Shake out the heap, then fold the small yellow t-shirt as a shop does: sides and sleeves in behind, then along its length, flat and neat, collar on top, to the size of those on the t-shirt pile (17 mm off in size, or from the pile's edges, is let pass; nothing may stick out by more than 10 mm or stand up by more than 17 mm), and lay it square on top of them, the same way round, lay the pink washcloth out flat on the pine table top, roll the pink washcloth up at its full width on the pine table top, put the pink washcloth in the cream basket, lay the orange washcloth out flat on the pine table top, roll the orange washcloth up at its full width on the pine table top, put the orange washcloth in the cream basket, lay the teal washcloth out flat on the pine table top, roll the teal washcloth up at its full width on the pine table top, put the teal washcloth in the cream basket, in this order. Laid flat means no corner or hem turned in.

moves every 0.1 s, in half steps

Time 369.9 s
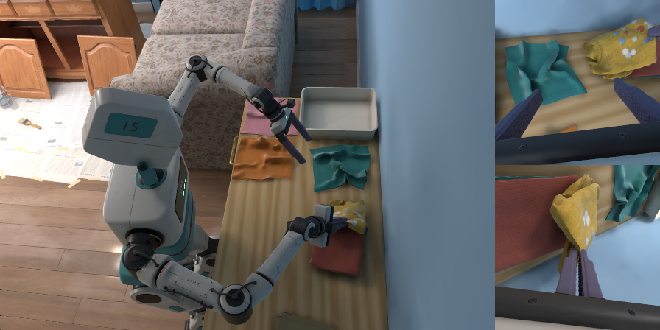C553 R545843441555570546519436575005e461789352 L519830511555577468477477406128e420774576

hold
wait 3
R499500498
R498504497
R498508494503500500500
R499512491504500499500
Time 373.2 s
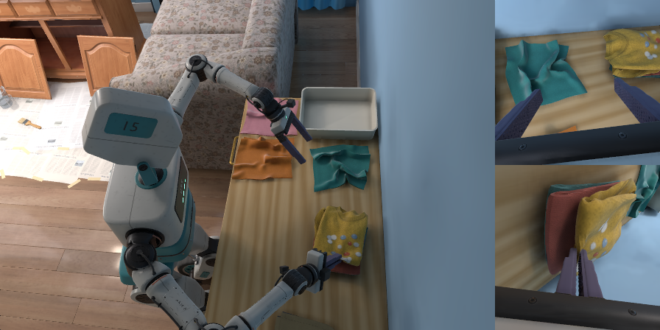C553 R539858414557561555517426565005e444799330 L519830511555577468477477405128e420774576

L512500479502500499500
L518500467504500499500
L524500458504500499500
L528500450504500499500e549474465
Re503492500 L529500445506498498500
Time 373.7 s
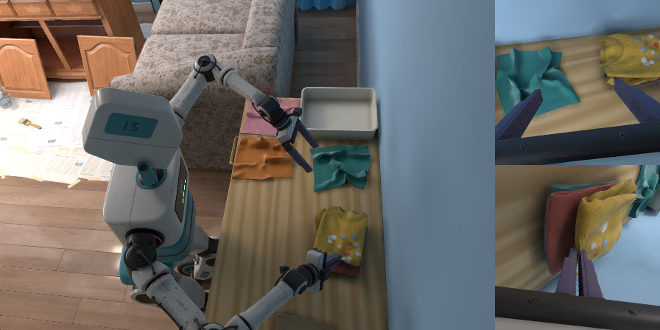C553 R539858414557561555517426565005e444799330 L525830500555578471476481405128e430770570

L528498443507498500500
R500498500 L527500441507498500500
L527500441506498498500
L525500443506500498500
L525500443506500498500
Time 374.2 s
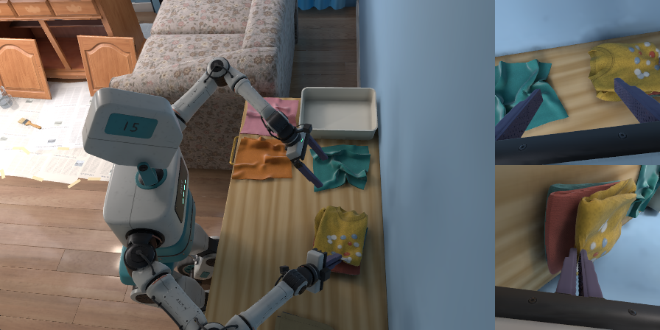C553 R539857414557561555517426565005e444798330 L532830484556579477478487403128e444765557

L524500441504498499500
L521502440506500498500
L521504440506500498500e536488440
L520506442506500498500
L519506440506500498500
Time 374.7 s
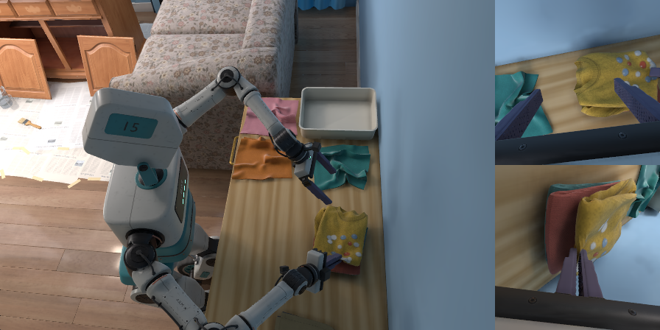C553 R539858414557561555517426565005e444798330 L537831469557580481478492403128e455762541

L519510440506500498500
L519512440506500498500
L517512444504500499500
L513512449504500499500
L509510461504500499500
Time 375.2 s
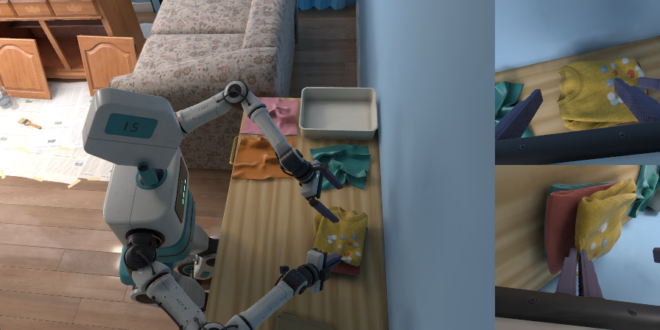C553 R539857414557561555517426565005e444798330 L542834452557581486478498402128e462764524

L506506474
L502502486
hold
hold
hold
R499500496
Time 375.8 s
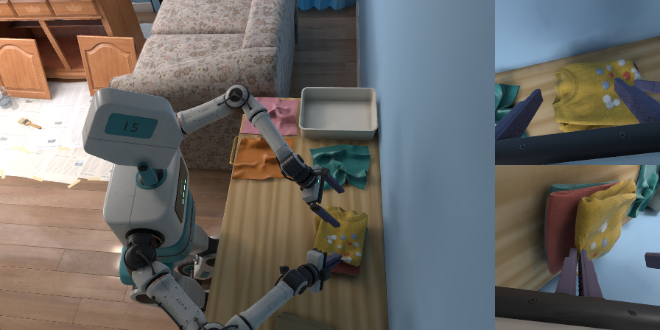C553 R539857414557561555516426565005e444798330 L543835450557581486478499402128e463764520

R500502493499502498500
R499502491
R497502490500500500500
R496502488
R495502486
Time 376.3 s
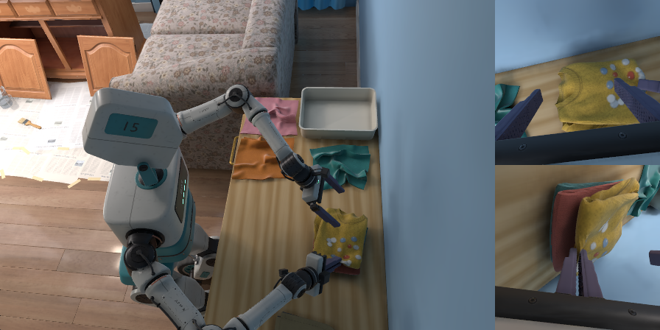C553 R538858411558561555516426565005e443798329 L543835450557581486478499402128e463764520

R495502486
R496502488
R497500492
R498500494
hold
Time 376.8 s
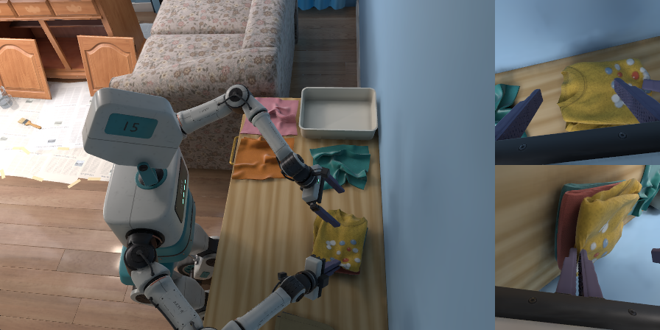C553 R537858409558561555516426565005e441798327 L543835450557581486478499402128e463764520

hold
hold
L506502491500500500460
L513502481501502502460
L520506469501502502460
L522510462501500502500
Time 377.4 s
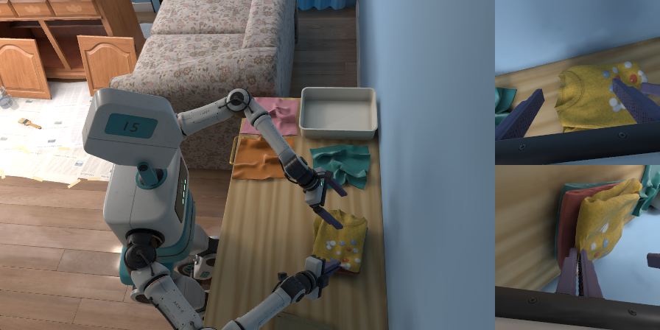C553 R537858409558561555517426565005e441798327 L545836446556581486477499403111e464766515

L524514458501500502460
L524518458501502502470
L525520463501502502500
L521524468502502503500
L517526473
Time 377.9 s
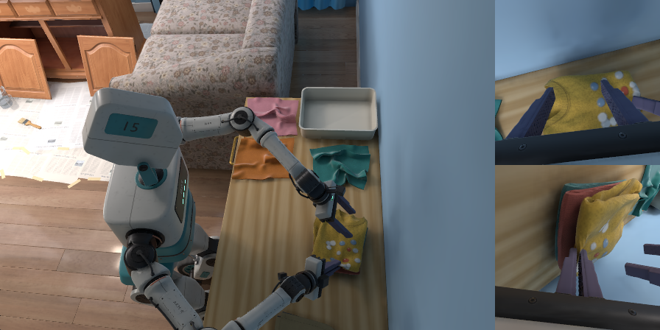C553 R537858409558561555517426565005e441798327 L552841435554583487476500403071e466774500

L514528478500502503500
L512528486500502503500
L509530491501500502500
L505532494
L504532499
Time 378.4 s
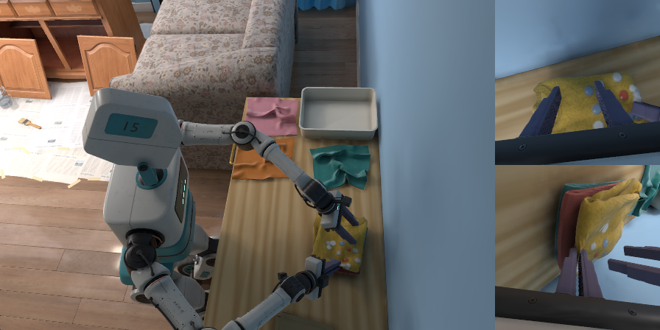C553 R537858409558561555517426565005e441798327 L554849432552585487476500403060e466781492

L503528500
L500522500
L500510500
hold
hold
hold
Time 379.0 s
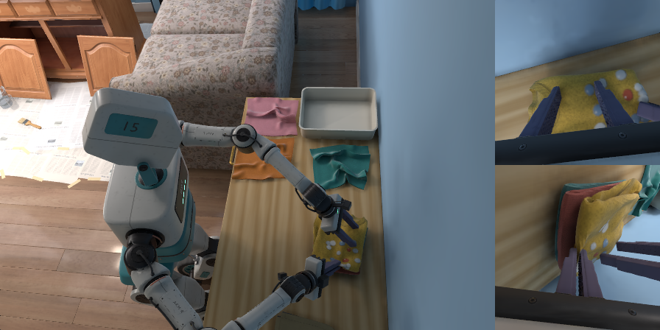C553 R537858409558561555517426565005e441798327 L555854432552585487476500403060e466784492

hold
L500502500
L500508500
L500512500
L502512499
L502512499
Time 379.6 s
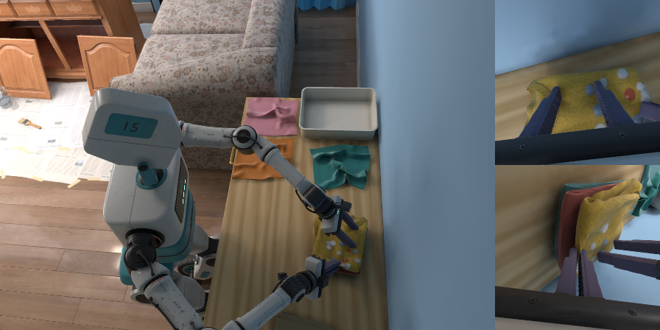C553 R537858409558561555517426565005e441798327 L555856432552585487476500403060e466785491

L500512500
L500510500
L500512500
L500512500501502502500
L500512500
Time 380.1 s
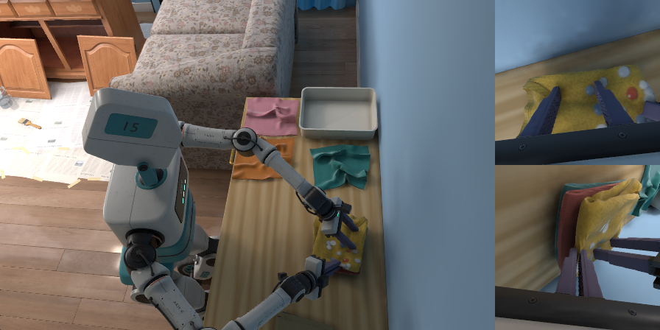C553 R537858409558561555516426565005e441798327 L555859432552585487475500403060e466787491

L500514500
L500514500
L497516500
L500500500
hold
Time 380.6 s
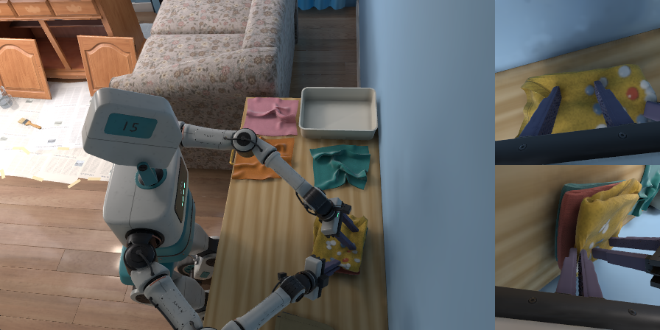C553 R537858409558561555516426565005e441798327 L555859432552585487475500403060e466788490

L500504500
hold
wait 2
L497504500
L497506500
hold
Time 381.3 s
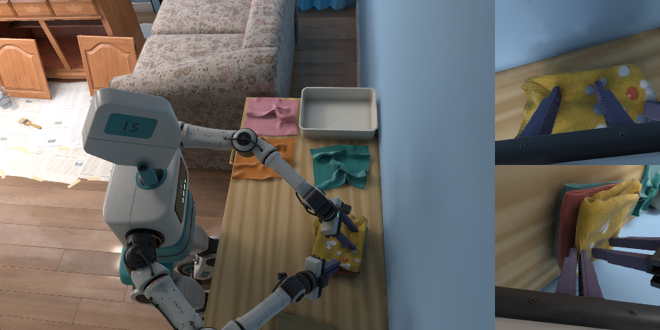C553 R537858409558561555516426565005e441798327 L555860432552585487475500403060e466788491

hold
hold
L498506501
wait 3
L500498500500500503540
L500488500500500503540
L497478500500500500540
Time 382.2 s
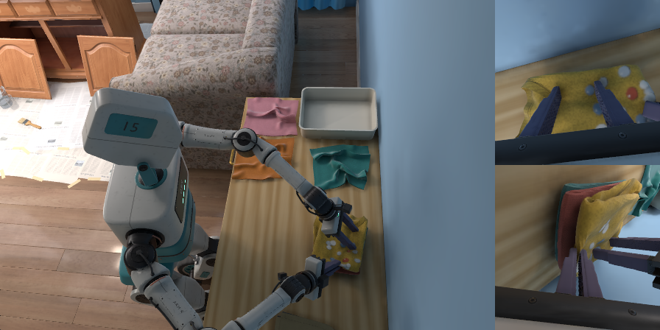C553 R537858409558561555516426565005e441798327 L555859432551585487475500403060e466787491

L497468500500498500540
L498464501500498500540
L497464502500500500540
L490470507500500500528
L484470509
